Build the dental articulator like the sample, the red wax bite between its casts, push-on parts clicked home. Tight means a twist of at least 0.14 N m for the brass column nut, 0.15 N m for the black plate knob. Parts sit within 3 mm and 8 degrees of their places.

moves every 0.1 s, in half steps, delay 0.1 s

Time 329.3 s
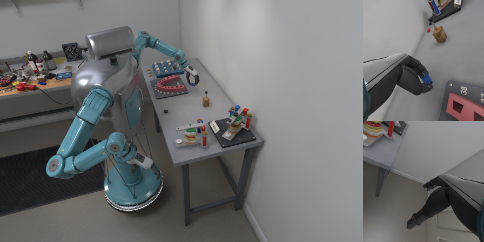C541 R448711407491600502598509484096t515488623i521606624m504606625e363689400 L508721612500600500407500538023t515473624i524435625m507435625e425647648

L508478382500484500500
L508478382500482500500
L509478380498482499500e585508477
L509478380498482499500
L508476382500482500500
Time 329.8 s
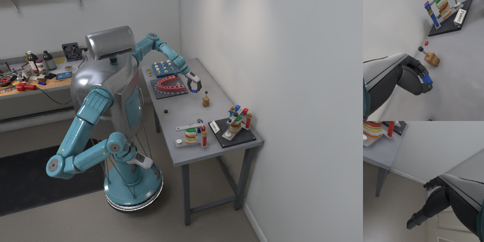C541 R448710407491600501598509484096t515488623i521606624m504606625e363688400 L511715580501600500403501523023t515473624i524435625m507435625e444650643

L507480381499480502500
L507478379497480501500
L507478379498482499500e610502409
L507478381500484500500
L507476381500484500500
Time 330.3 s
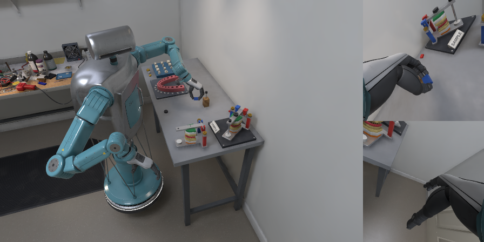C541 R448711407491600502598509484096t515488623i521606624m504606625e363689400 L513709549500600499400500507023t515473624i524435625m507435625e472651622

L507476379500484500500
L507478379500484500500e568494370
L507478379500484500500e553490368
L507478379500486500500e538492368
L507478381500488500500e525494374
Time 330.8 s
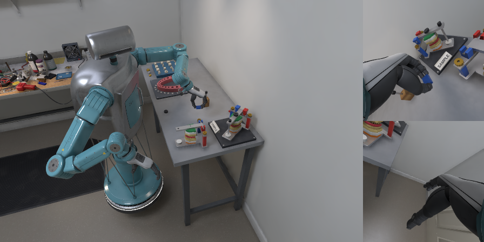C541 R448711406491600501598509484096t515488623i521606624m504606625e363688400 L515703517500600500400500492023t515473624i524435625m507435625e489650589

L506480383498490499500e513492377
L506484392498492499500
L504494417498494499500
L501506446
L500506474
